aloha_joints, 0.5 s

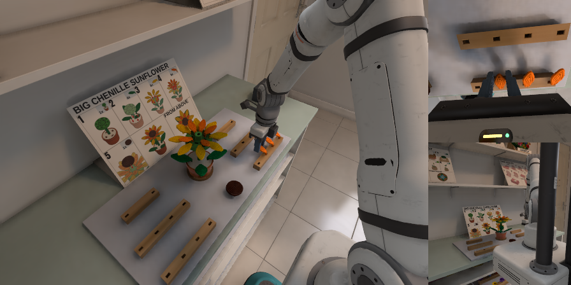R joints 41 41 111 0 28 -43, 438 -327 56, 0 0 -100, 2 -100 0, 23. Torso joints 581. Base. Camera 218 222 644, 43 -55 -71, -78 -63 2
[0.715, 0.719, 1.930, 0.002, 0.497, -0.742, 0.21, 0.581, 0.000, 0.000, 0.000]

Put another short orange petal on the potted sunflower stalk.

[0.716, 0.693, 1.934, 0.003, 0.519, -0.743, 0.00, 0.581, 0.000, 0.000, 0.000]
